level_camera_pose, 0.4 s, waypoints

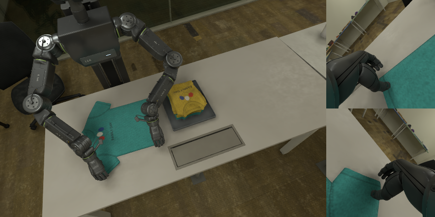R -399 966 265, -1 100 0, 52 1 -86, 41, tips 13 12 104, 18 66 105, 4 66 105, -10 67 102, -23 68 92. L -134 968 423, 0 100 0, -27 0 96, 41, tips 12 -13 104, 17 -66 105, 4 -66 105, -11 -66 102, -23 -68 92. Base. Camera 997, -8 83 55, 100 10 0
R400742316499600500552501414041t500500500i500500500m500500500r500500500l500500500 L467742356500600500473500596041t500500500i500500500m500500500r500500500l500500500 B500500500

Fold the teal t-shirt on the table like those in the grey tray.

R400746316499600500552500415041r500499500l500499500 L467746356500600500473500596041t500501500r499501501l500501500
